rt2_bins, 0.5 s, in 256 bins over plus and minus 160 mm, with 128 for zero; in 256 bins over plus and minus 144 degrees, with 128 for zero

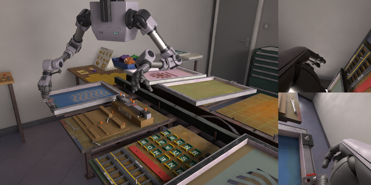R 329 -387 82, 0 0 -100, 94 35 0, 6, tips 15 32 108, 22 62 110, 5 44 74, -11 40 66, -27 37 60. L 427 413 282, 42 53 -74, -90 36 -26, 96, tips 15 12 123, 26 -105 124, 5 -106 125, -16 -106 122, -40 -102 103. Base. Camera 1361 842 668, -84 -40 -36, -43 90 0

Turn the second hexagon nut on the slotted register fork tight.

0 129 128 105 128 128 128 238 128 128 128 128 128 128 128 128 128 128 128 128 128 128 128 128 128 128 128 128 128 0 128 128 128 128 128 128 128 128 128 128 128 128 128 128 128 128 128 128
